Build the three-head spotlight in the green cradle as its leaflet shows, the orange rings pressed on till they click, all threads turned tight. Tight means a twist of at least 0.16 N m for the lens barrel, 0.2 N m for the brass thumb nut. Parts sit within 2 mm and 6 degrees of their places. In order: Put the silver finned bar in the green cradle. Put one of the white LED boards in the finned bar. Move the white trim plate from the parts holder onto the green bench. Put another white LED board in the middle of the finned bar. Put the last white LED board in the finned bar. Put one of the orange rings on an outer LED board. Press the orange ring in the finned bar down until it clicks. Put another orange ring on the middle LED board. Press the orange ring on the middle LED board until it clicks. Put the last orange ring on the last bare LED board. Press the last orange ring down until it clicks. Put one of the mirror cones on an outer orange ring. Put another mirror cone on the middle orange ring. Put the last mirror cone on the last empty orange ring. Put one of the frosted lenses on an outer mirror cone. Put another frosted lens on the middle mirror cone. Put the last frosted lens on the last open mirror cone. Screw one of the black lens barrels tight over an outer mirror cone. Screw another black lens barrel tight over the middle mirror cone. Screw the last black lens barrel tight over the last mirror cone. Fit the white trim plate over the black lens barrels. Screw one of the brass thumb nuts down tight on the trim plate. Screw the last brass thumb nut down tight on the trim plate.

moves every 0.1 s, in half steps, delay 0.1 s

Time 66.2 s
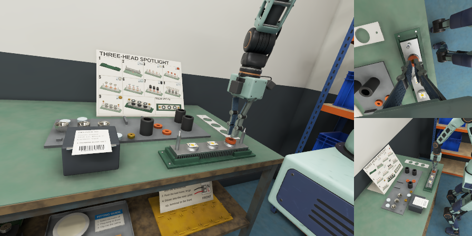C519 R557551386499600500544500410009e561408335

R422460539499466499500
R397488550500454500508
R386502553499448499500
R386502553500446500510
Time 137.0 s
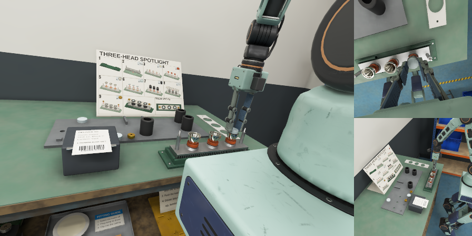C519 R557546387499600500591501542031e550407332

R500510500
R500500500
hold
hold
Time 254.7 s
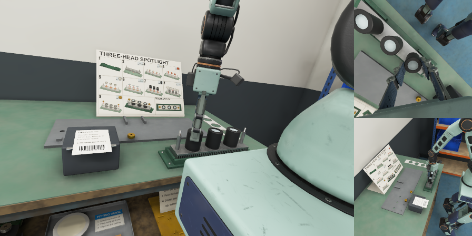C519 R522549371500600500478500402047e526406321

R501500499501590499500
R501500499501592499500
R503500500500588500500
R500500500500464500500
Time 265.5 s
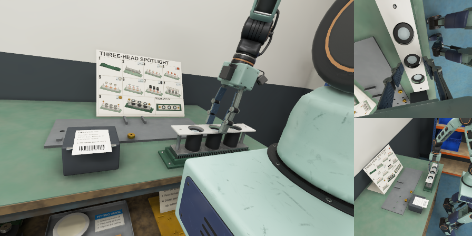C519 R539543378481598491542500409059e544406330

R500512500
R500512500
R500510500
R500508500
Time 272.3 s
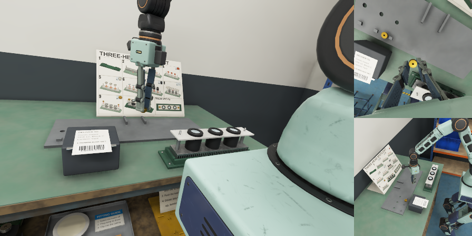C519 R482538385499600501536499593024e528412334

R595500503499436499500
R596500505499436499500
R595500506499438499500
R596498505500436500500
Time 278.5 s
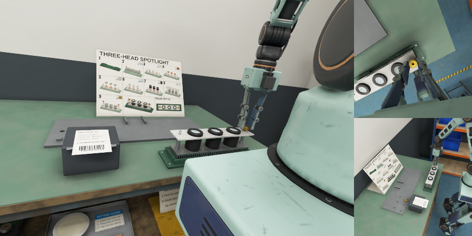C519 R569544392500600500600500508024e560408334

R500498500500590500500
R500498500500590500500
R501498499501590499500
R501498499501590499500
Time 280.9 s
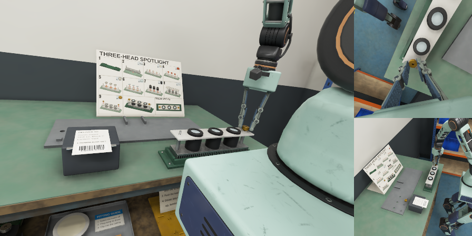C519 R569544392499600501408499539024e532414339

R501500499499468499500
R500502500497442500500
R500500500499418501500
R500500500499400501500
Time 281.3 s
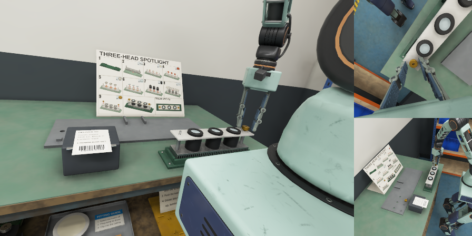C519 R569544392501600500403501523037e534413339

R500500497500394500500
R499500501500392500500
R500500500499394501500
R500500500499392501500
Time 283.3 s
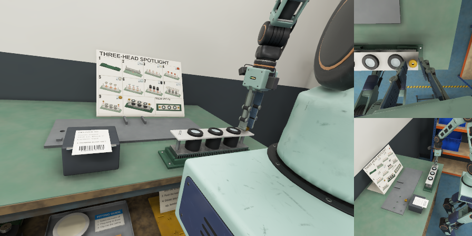C519 R569544392501600500571500571037e563409334

R500500500501392501500e533502494
R500500500500392500500
R500500500500394500500
R500500500500394500500
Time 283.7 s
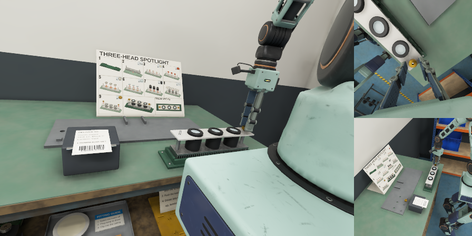C519 R569544392500600500494500600037e570409333

R501500499499390501500
R500500500499392501500
R499500501501394501500
R499500499501394501500
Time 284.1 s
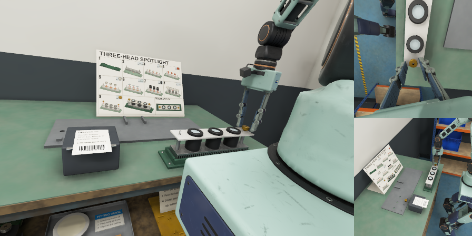C519 R570544392500600499430501571037e576410332

R501500499500410500500
R500500500500432500475e533512497
R499500501500460500500
R501500501500484500500e520510498
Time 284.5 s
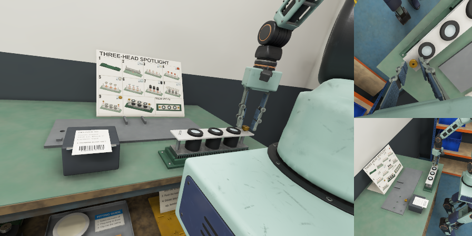C519 R569544392500600500400500501036e583412331

hold
hold
hold
hold
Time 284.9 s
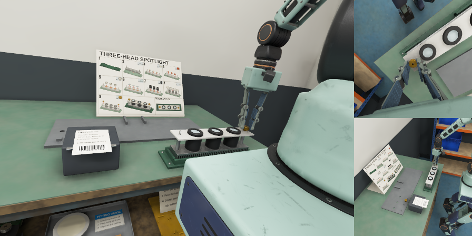C519 R569544392501600500400501494022e586413330

hold
R500500500500516500500
R500500500500542500500
R501500499500566500500
R501502499500582500500
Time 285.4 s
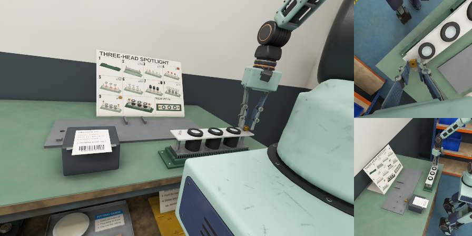C519 R569544392500600500400500509022e584413331

R501502499500588500500
R500502500500590500500
R500502500499590499500
R500502500499590499500
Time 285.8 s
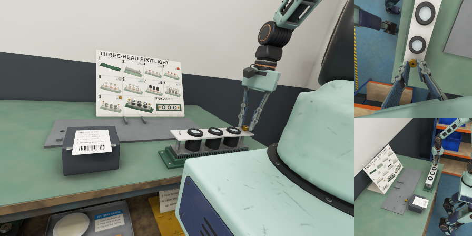C519 R569544392500600500426500568022e578411331

R500502500500590500500
R500500500500590500500
R500500500499590499500
R500500500499590499500
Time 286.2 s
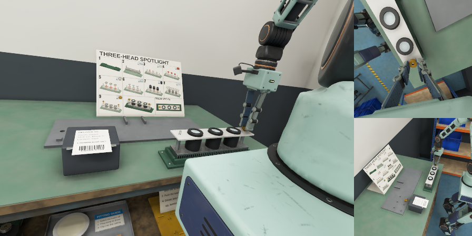C519 R569544392499600500486500599022e572410332

R500500500500590500500
R500500500500590500500
R500502500499592499500
R500502500500590497500
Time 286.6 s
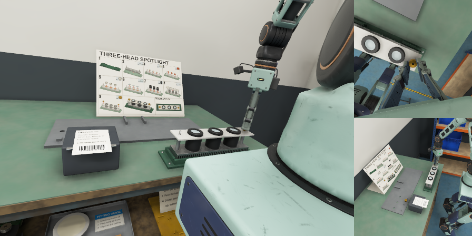C519 R569544392499600500553500585022e567409333

R501500501501590499500
R503500500500592500500
R503500500500590500500
R503500500501590499500
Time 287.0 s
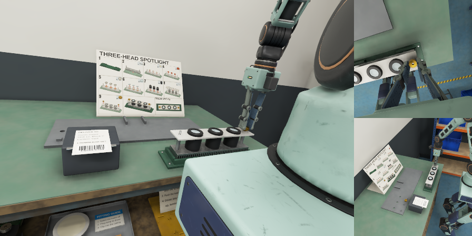C519 R569544392500600500595500532022e562408334

R503500500500592497500
R503500500499590499500
R503502500500590500500
R503502500501590499500
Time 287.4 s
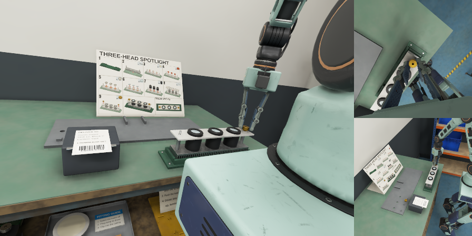C519 R569544392500600500596500472022e557408335

R503502500500592497500
R503500500500592497500
R503500500500590500500
R503500500500590500500
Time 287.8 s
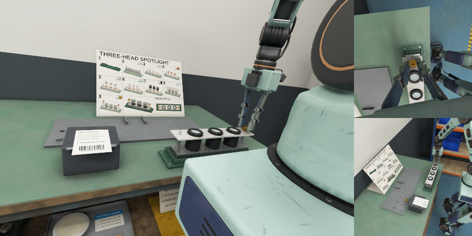C519 R569544392500600500548500412022e552409335

R503500500500590497500
R501500499500592497500
R501500499500590500500
R501500499500590500500
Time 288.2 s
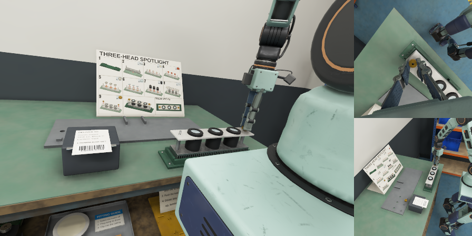C519 R569544392500600500490500401022e547409336

R501500499500590500500
R501500499500590500500
R501500499501592499500
R501500499500590497500
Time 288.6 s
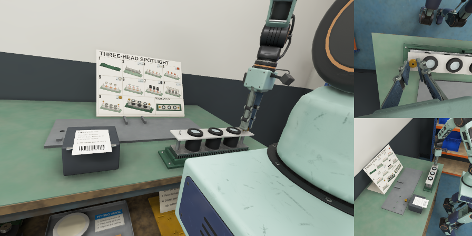C519 R569544392499600500428500430022e542410338

R501500499499590499500
R501500499499590499500
R501500499500584500500
R500500500500574500500
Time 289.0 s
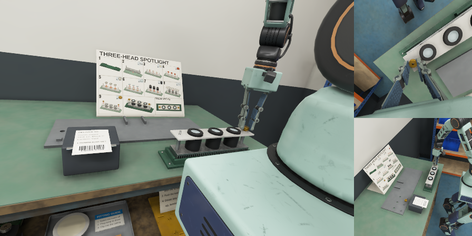C519 R569544392500600501400500501022e536412339

R500500500499552499500
R500500500499522499500
hold
hold
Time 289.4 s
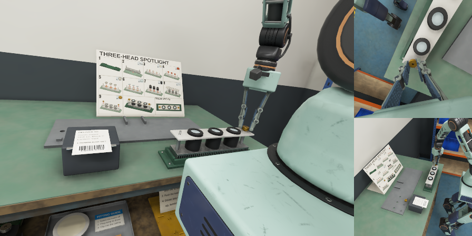C519 R569544392500600500408499539022e532414340

R500500500499498499514
R500500500499492499500
R500500500499470499500
R500500500499444499500
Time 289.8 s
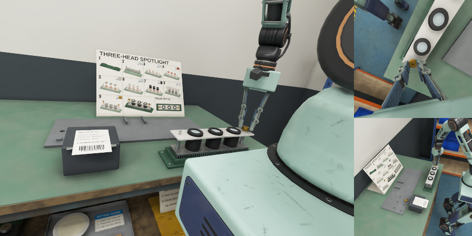C519 R569544392500600500406500534022e531414340

R500500500500418500500
R500500500500400500500
R501500499500394500500
R500500500499392501500
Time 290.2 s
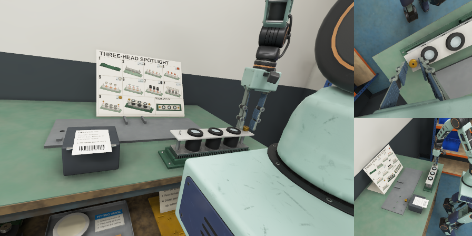C519 R569544392501600500402501480036e537412339

R500500500499392501500
R501500501500392500500
R500500500500390500500
R499500499499392501500
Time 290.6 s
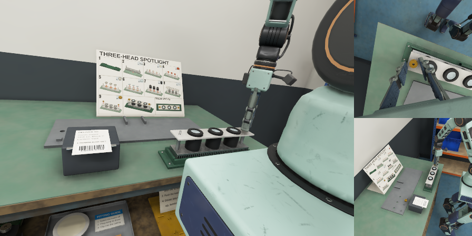C519 R569544392501600500458500409036e544410337

R500500500499394501500
R500500500500392500500
R500500500500390500500
R500500500499392501500
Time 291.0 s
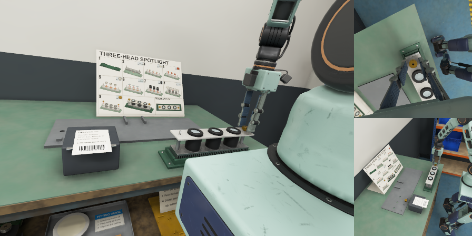C519 R569544392501600500539500408036e550409336

R501500501499392501500
R500500500500392500500
R500500500500392500500
R500500500499392501500
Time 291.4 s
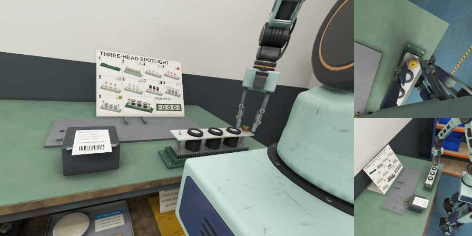C519 R569544392501600500594500466036e555409335

R500500500499392501500
R499500499500392500500
R500500500500392500500
R500500500500392500500
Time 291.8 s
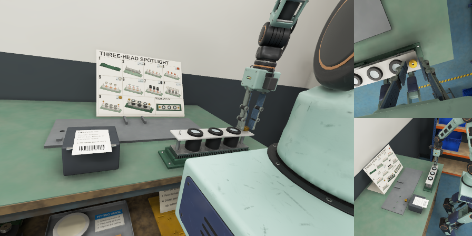C519 R569544392500600500589499546036e561408334

R500500500500392500500
R500500500500392500500
R500500500497392500500
R500500500499392501500e534506496
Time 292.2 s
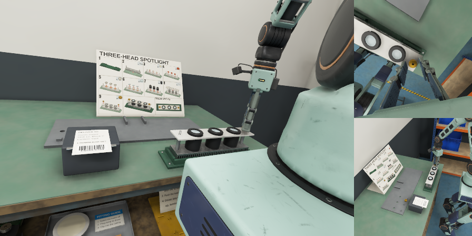C519 R569544392501600500526500596036e566409333

R500500500500390500500
R501500499500392500500
R500500500500394500500
R500500500499392501500
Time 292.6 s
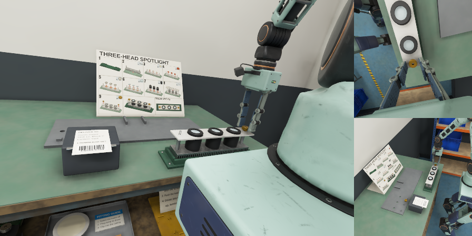C519 R569544392501600500455500590036e573410332

R500502500499392501500
R499502501500394500500
R500500500500410500500
R500500500500432500476e536510495
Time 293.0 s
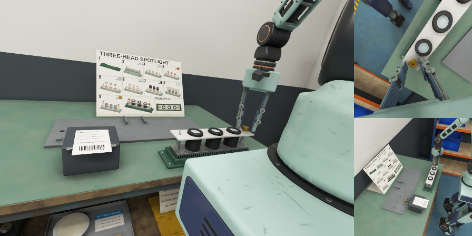C519 R569544392501600500404501528036e580412331

R500500500500460500500
R500500500499484501500e521508497
hold
hold
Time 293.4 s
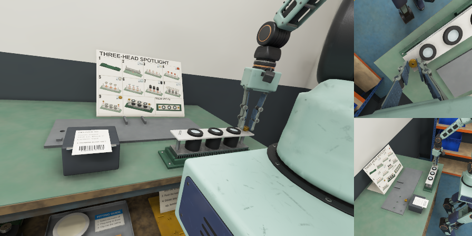C519 R569544392501600500400501494024e585414331

hold
hold
hold
R500500500500516500500
R500500500501542499500
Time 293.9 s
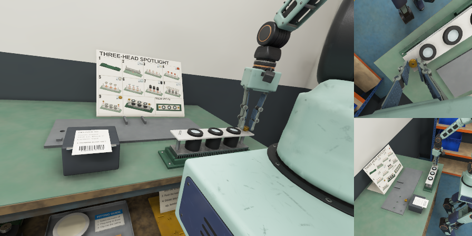C519 R569544392501600500400501496024e586414331

R500500500501566499500
R500500500500580500500
R500500500500588500500
R500500500501590499500
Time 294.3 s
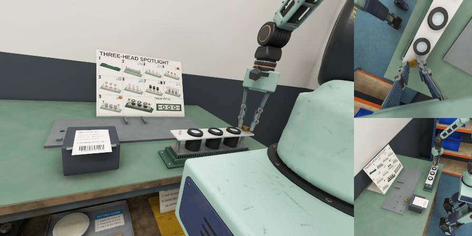C519 R569544392500600500411500546024e581412331

R500500500501592499500
R500500500500590500500
R500500500500590500500
R500500500500590500500
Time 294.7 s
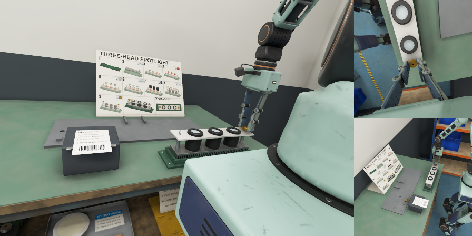C519 R569544392500600500461500592024e575410332

R500500500500592500500
R499500501500590500500
R499500501501590499500
R499500501501590499500
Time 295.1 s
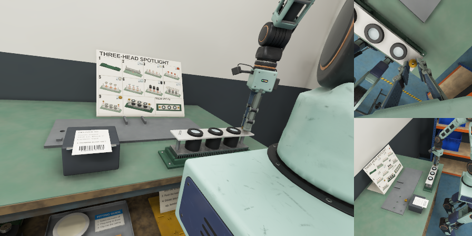C519 R569544392500600500530500595024e570409333

R500500503500590500500
R501500501500590500500
R501500501500590500500
R501500501500590500500
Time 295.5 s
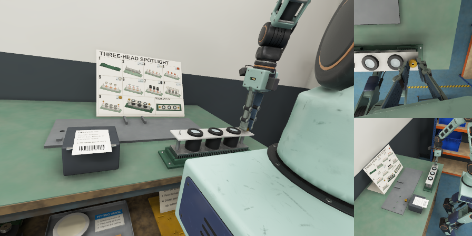C519 R569544392500600500583500555024e564409334

R501500501501592499500
R501500501501590499500
R501500501501590499500
R501500501501590499500
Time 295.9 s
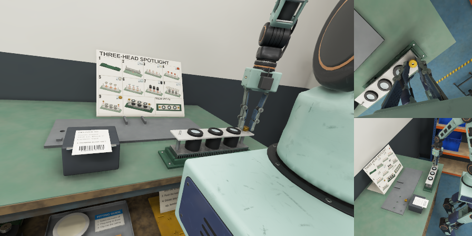C519 R569544392500600500599500489024e560409334

R501500501501590499500
R501500501500592500500
R501500501500590500500
R503500500500590500500
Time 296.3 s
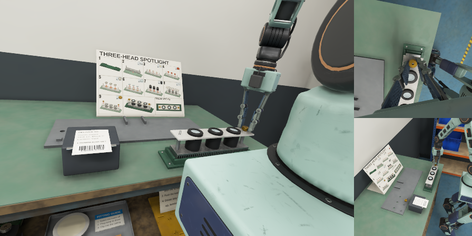C519 R569544392500600500569500428024e555409335

R503500500500592500500
R503500500499592499500
R503500500499592499500
R503500500500592497500
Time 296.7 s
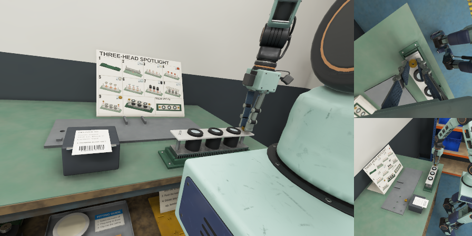C519 R569544392499600500507500400024e550409336

R503500500501590499500
R501500499500590500500
R501500499500590500500
R501500499500590500500
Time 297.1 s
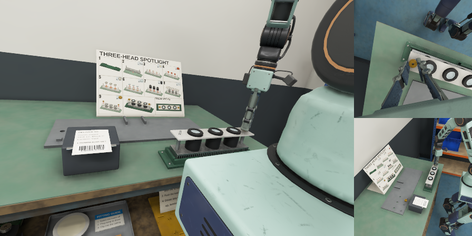C519 R569544392499600500449500414023e545410337

R501500499500590500500
R501500499500592500500
R500500500499592499500
R500500500499590499500
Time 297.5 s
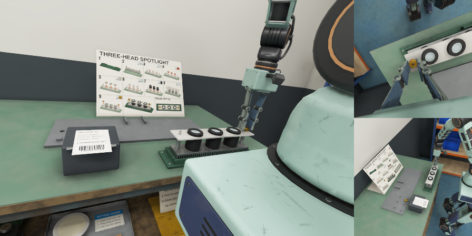C519 R569544392499600501403499475023e540411338

R500500500501584499500
R501500499501574499500
R500500500500552500500
R500500500499522499500
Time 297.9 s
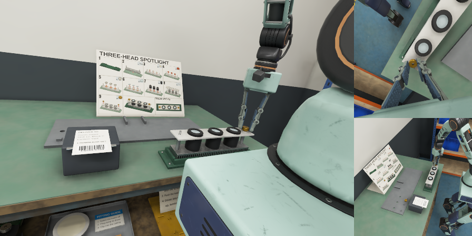C519 R569544392500600502405499530023e533413339

hold
R500500500500500500500
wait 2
R500500500497498500513
R501500499497492500500
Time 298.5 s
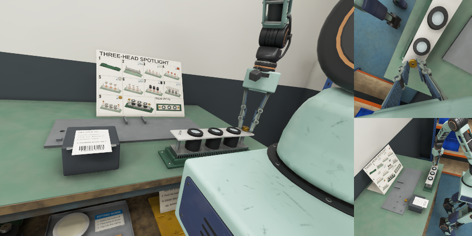C519 R569544392500600501408499539023e532414340

R501500499497470500500
R500500500500444500500
R500500500500418500500
R500500500500400500500
